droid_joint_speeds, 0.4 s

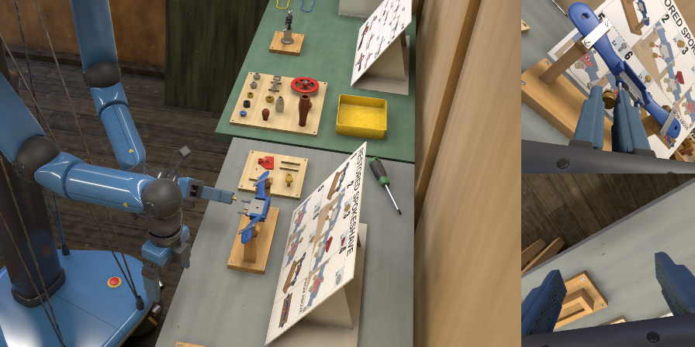R joints -1 31 74 0 -105 1, 613 -210 132, 0 0 -100, 0 100 0, 94. L joints -35 1 72 -97 -53 -33, 569 96 97, 94 32 -8, 29 -71 64, 14. Torso joints 791. Base. Camera 1166 -887 1157, -35 68 -65, 87 49 4

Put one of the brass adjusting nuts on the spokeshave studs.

[0.00, 0.00, 0.00, 0.00, 0.00, 0.00, 0.00, -0.05, 0.10, -0.22, -0.28, -0.11, 0.10, 0.90, 0.000, 0.000, 0.000, 0.000]
